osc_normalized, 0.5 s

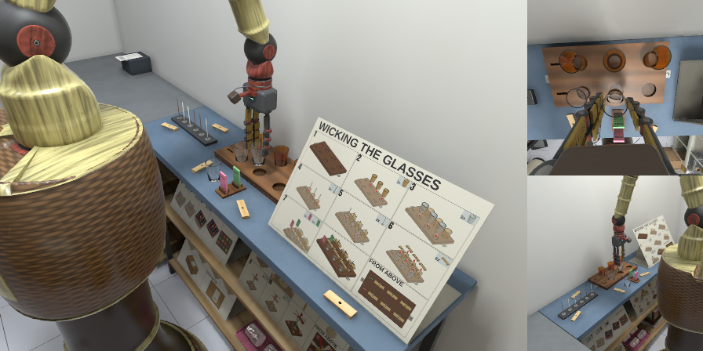R 493 -150 114, -1 1 -100, -27 -96 -1, 47. Camera -273 -730 666, 66 49 -57, 60 -80 1

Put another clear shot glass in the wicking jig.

[0.004, -0.013, -0.116, 0.000, 0.000, 0.000, 0.33]
